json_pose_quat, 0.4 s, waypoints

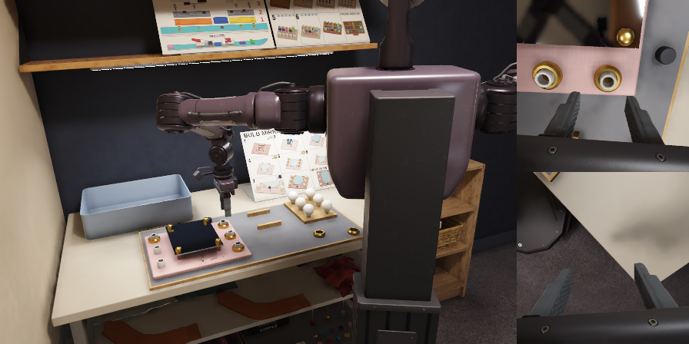R 426 -139 921, 0 0 -100, 99 -14 0, 69. L 366 479 870, 1 0 -100, 90 44 1, 50. Base. Camera -868 169 1459, 93 14 -34, 14 -99 -4
{"right": {"position": [0.426, -0.139, 0.921], "rotation": [0.001, -0.756, -0.655, 0.001], "gripper": 0.069}, "left": {"position": [0.366, 0.479, 0.870], "rotation": [0.003, 0.530, 0.848, 0.002], "gripper": 0.050}, "base": [0.000, 0.000, 0.000]}

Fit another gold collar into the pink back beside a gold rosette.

{"right": {"position": [0.427, -0.139, 0.921]}, "left": {"position": [0.358, 0.327, 0.863], "rotation": [0.001, 0.530, 0.848, 0.001], "gripper": 0.053}, "base": [0.000, 0.000, -0.001]}
